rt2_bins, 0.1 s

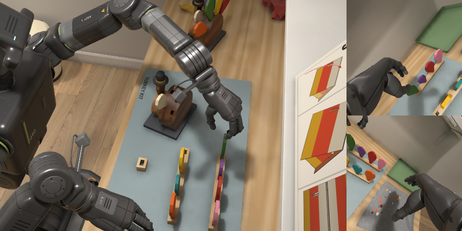R 464 -303 292, 0 0 -100, 100 0 0, 96, tips 15 -12 123, 21 106 124, 4 106 125, -13 107 122, -28 104 102. L 647 19 251, -1 0 -100, -94 35 1, 30, tips 15 -24 124, 24 -69 125, 6 -69 125, -10 -40 66, -21 -39 60. Base. Camera 634 -600 1073, -12 61 -78, 98 19 0

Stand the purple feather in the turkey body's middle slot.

0 128 128 128 128 128 128 0 128 128 128 128 128 128 128 128 128 128 128 128 128 128 128 132 124 110 129 128 142 176 128 128 128 128 128 128 128 128 128 128 128 128 128 128 128 128 128 128
